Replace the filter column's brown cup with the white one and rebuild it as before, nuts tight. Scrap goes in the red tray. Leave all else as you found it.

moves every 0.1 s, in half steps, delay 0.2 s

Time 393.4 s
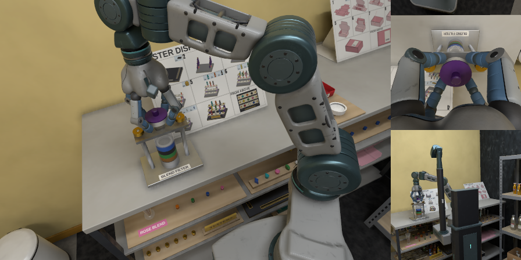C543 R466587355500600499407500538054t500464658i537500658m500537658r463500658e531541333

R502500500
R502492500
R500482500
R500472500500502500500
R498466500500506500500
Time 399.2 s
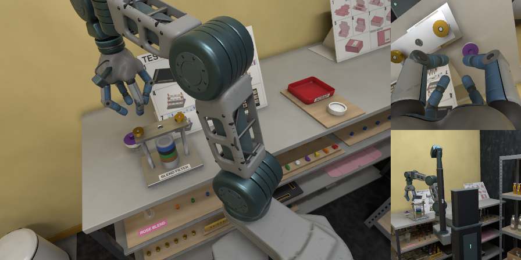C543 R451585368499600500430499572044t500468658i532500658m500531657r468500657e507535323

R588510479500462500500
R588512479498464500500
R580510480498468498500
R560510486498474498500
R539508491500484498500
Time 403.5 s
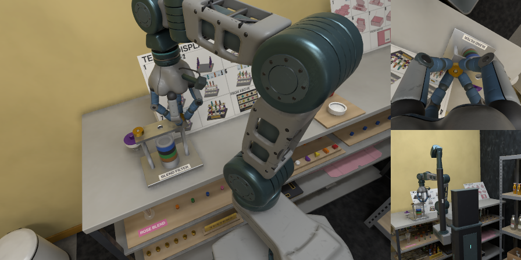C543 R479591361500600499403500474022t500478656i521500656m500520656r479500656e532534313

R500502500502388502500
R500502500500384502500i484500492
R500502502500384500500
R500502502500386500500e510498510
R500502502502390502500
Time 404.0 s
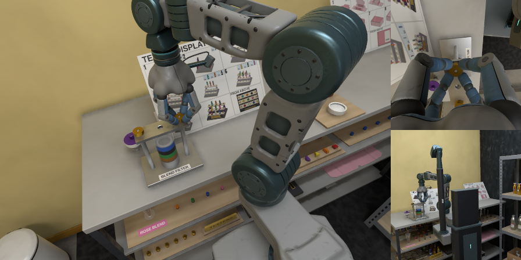C543 R479591361500600499474499404022t500479656i521500656m500520656r480500656e535534317

R500502502502410502500
R500502502500434500500
R498502500500464500500
hold
hold
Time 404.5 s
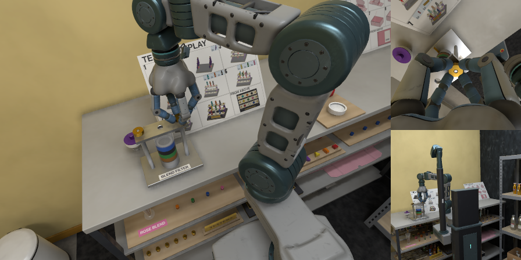C543 R479591361500600499551499414022t500479656i521500656m500520656r480500656e537533319

Rt500506497i488500494m500489494r511500494
Rt500502499i496500498m500496498r504500498
Rt500499500i501500500m500501500r499500500
R500502502t500497500i503500500m500503500r497500500
R500502502t500497500i503500500m500503500r497500500
hold
R500504500i501500500
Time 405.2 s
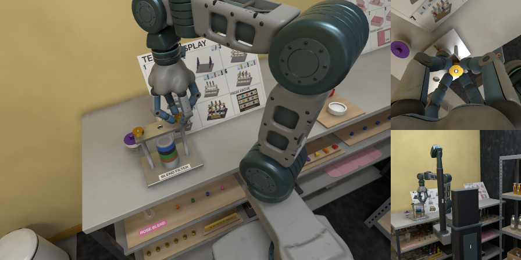C543 R479591361500600499553500415028t500476656i524500656m500523656r477500656e537533319

Rt500499500i501500500m500502500r498500500
R500504500500506500500t500498501i502500501m500503501r497500501
R500502500500526500500t500497501i503500501m500503501r496500501
R500500500500552500500m500503501r497500501
R500500500500582500500i502500501
R500502500500602500500
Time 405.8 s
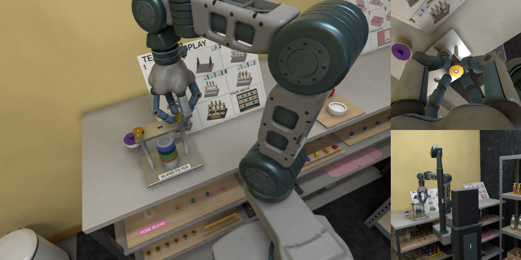C543 R479591361500600500541500409034t500473657i527500657m500527657r473500657e537533319

R500502500500612500500
R500502498500612500500
R500500498498612500500e488502492
R500502500498614500500
R500504502498614500500
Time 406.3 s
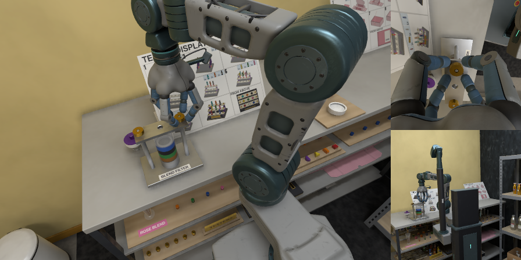C543 R479591361500600500450500413036t500472657i528500658m500528657r472500657e534534315

R500504500498612500500e488498490
R500506500500612500500
R502504502500614500500
R500502498500612500500
R500504498500612500500
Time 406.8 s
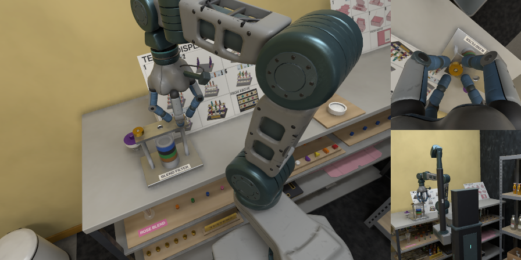C543 R479591361500600500400500500037t500472657i528500658m500528657r472500657e531534312

R500506500500612500500e487500484
R498508500500612500500
R500506500500614500500
R500502500500614502500e480502479
R500506500500612502500
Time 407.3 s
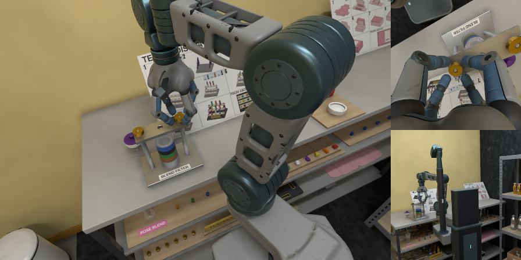C543 R479591361501600500449500586037t500472657i528500658m500528657r472500657e526534308

R502506500500612500500e476500478
R500502500500614500500
R500504500500610500500t500505501i494500500m500495501r505500501e474498480
R500508500500592502500t500502500i498500499m500499500r501500500
R500508500500570502500t500504499i492500498m500493498r506500498
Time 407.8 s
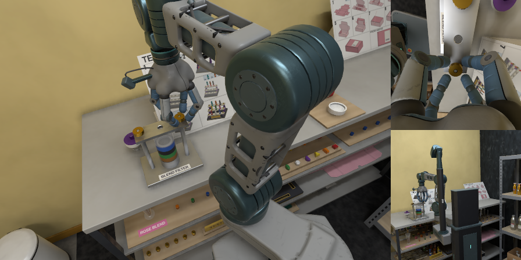C543 R479590361500600500549500587036t500472657i528500658m500528657r472500657e520534302

R500504500500538500500t500505500i495500500m500495500r505500500
R502504502498508500500t500504501r504500501
R500504500500476502500t500504501i500500501m500502501r498500501
R500504500500448502500t500501499i497500499m500498499r502500499
R500502500500418500500t500504497i492500496m500492496r508500496
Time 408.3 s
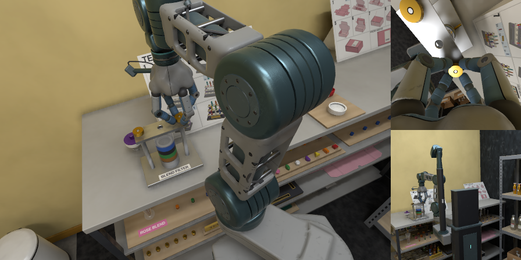C543 R479591361500600500579500562025t500478658i522500658m500522658r477500658e519534301

R502502500498396500500t500507496i488500494m500487494r513500494
R502502500500388500500r513500494
R500502502500386500500
R500502502500386500500r511500495e526500522
R500504502502386500500
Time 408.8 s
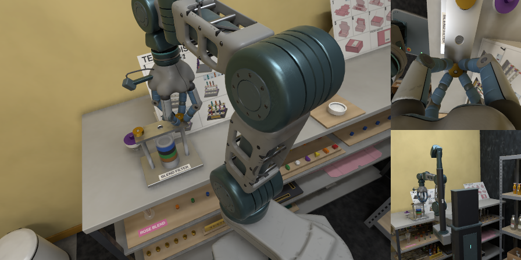C543 R479591361500600499507501600022t500480657i520500657m500521657r478500657e523534305

R500502502500388502500
R500502502500388500500
R500502502500388500500
R500504502502386502500e521500519
R498504502502386502500
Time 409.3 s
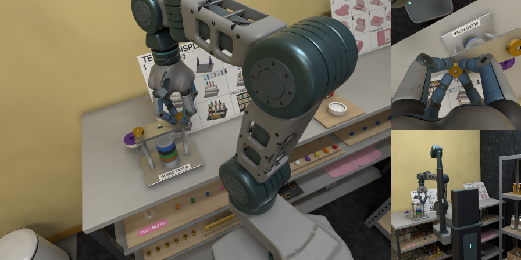C543 R479591361500600499417501556022t500479657i520500657m500521657r478500657e529534311

R498502502502388500500
R498504502500388500500
R498504502502386502500e516500513
R498504502502386502500
R498502500502388500500
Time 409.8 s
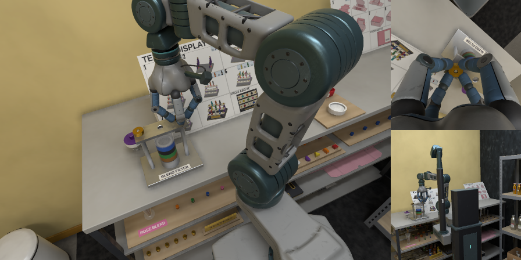C543 R479591361500600499410500456022t500480657i520500657m500521657r479500657e534534315

R498502500500388500500
R498502500502386502500e512498510
R498504500502386502500
R498502500502390500500
R498502500500408500500
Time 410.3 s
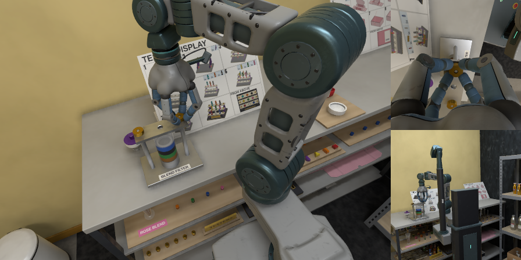C543 R479591361500600500492500400022t500480657i520500657m500521657r479500657e537534319

R498502500502430500500t500504498i492500497m500492497r508500497
R500504500502460502500t500502499i497500499m500497499r503500499
R500504500t500499500i501500500m500501500r499500500
Rt500497500i503500500m500503500r497500500
Rt500495500i505500500m500505500r495500500
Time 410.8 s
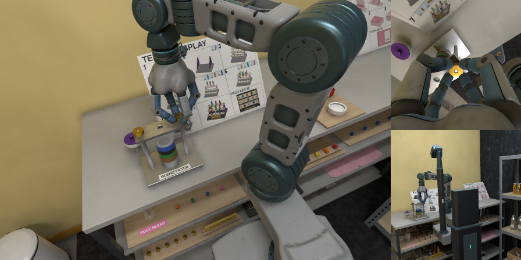C543 R479591361499600499553500415023t500479657i521500657m500522657r478500657e538533320

Rt500494500i506500500m500506500r494500500
Rm500504500r496500500
hold
hold
hold
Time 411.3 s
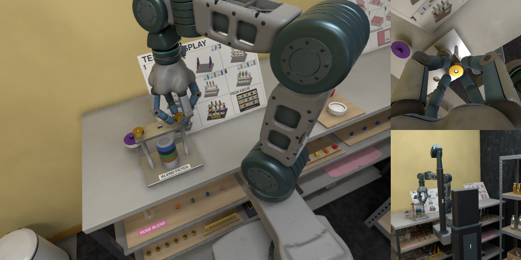C543 R479591361499600500553500415037t500472657i528500657m500528657r472500657e538533320

hold
hold
hold
R500506500
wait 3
R500502500
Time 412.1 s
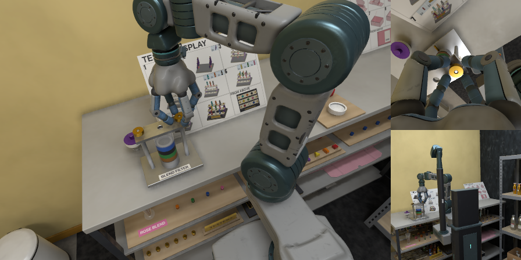C543 R479591361499600500553500415037t500472657i528500657m500528657r472500657e538533320

R500502500500504498500
R500500500500526498500
R500498500500554500500
R500500500500582500500
R500502500500602500500
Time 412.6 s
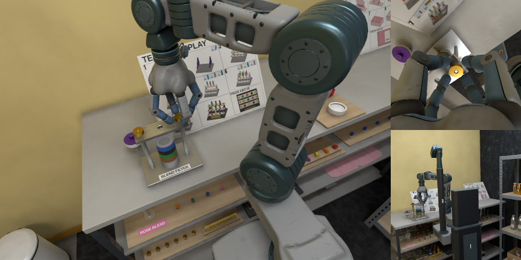C543 R479591361500600500535500406037t500472657i528500657m500528657r472500657e537534319

R500502500500610500500
R500502498500612500500e492500491
R500502500500614500500
R500502502500614500500
R500502498500612500500e490500490
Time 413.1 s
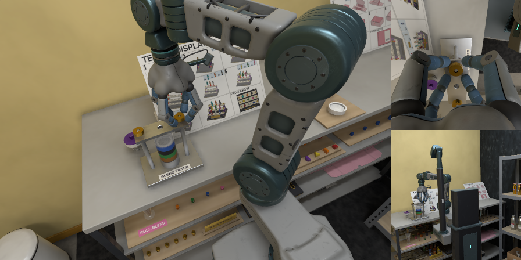C543 R479591361500600500441500419037t500472657i528500657m500528657r472500657e535534316

R500506498500612500500
R502506502498614500500
R498504500498612500500e488502488
R498506500500612500500
R504506501500614502500
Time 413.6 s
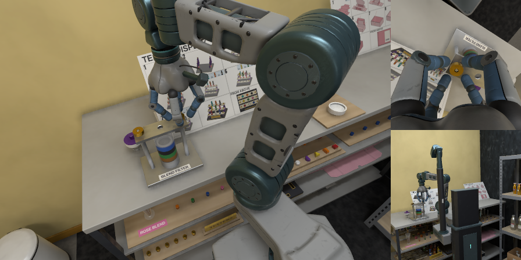C543 R479590361500600500401500510037t500472657i528500657m500528657r472500657e531534313

R500502498500612500500
R498504498500612500500e485498484
R500506502498612500500
R502504500500614500500
R498502498500614502500
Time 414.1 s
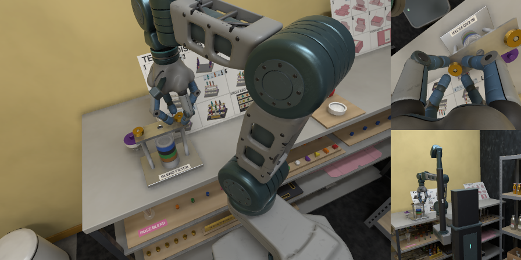C543 R479591361501600500459500591037t500472657i528500657m500528657r472500657e527534309

R500506500500612502500e478500477
R500508502500612502500
R502506500500610500500t500505500i494500500m500494500r505500500
R500504500500592500500t500511500i489500500m500488500r511500500e477500484
R500508500500570502500t500501500i498500499m500498499r501500499
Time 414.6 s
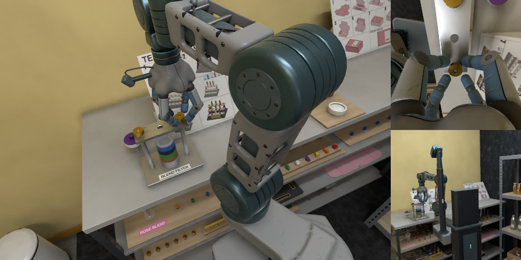C543 R479591361500600500557500582035t500473657i527500657m500527657r473500657e522534304

R500506500500538502500t500502498i494500497m500494497r506500497
R500504500498508500500t500505497i491500495m500491495r510500495
R500504500498476500500t500507497i489500495m500489495r511500495
R500502500500448502500t500505498i491500496r510500496
R500502500500418502500t500503499i493500497m500492497r508500497
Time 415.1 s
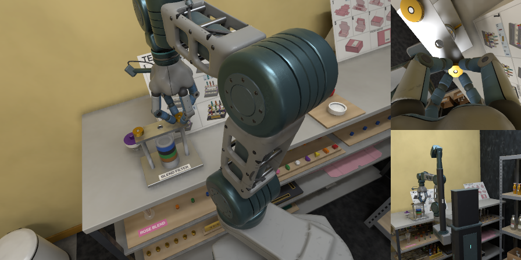C543 R479591361500600500576500565023t500479656i520500656m500521656r479500656e520534302

R500502500500396500500t500504499i492500497r509500497
R500502502500388500500t500504498i491500496m500491496r510500496e524500524
R500504502500386500500
R500504500500386500500
R500504500500388500500
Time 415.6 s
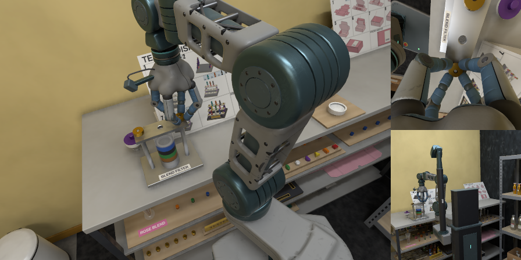C543 R479591361500600500496500600023t500479656i520500656m500521656r479500656e525534306

R500504502500388500500e521498519
R500506502500388500500
R500504500500386502500
R500504502500386502500
R500504502500386500500e515500514
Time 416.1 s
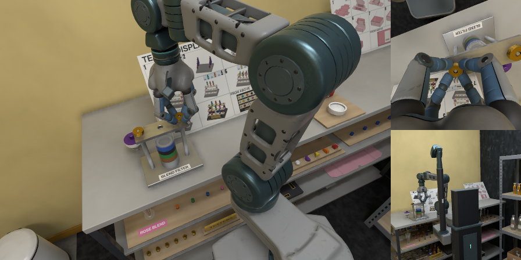C543 R479591361500600499412500547022t500479656i520500656m500521656r479500656e530534312

R500504502500386500500
R500504500500386500500
R500504502500388502500e512500512
R500504500502388502500
R500504500502386500500
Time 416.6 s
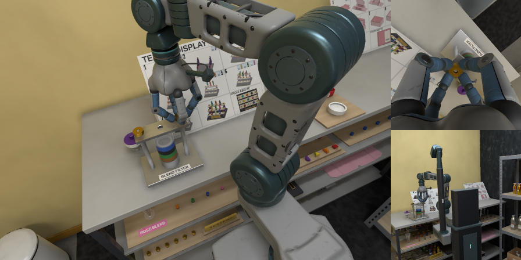C543 R479591361500600499415499447023t500479656i521500656m500521656r479500656e534534316

R500504502500386500500
R498504500502388500500e512500510
R500504502502388502500
R500502500502386502500t500504499
R500504502500404500500
